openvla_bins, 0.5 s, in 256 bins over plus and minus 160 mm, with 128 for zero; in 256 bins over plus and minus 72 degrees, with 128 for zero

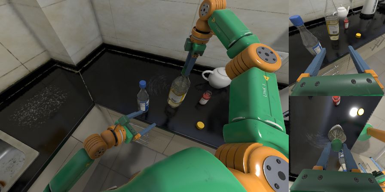R 192 -121 516, -2 59 81, -11 80 -59, 35. L 9 100 497, 67 -21 71, 66 60 -45, 72. Camera 1414, 0 -60 -80

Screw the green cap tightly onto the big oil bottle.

128 129 127 128 128 128 83 128 128 128 128 128 128 231
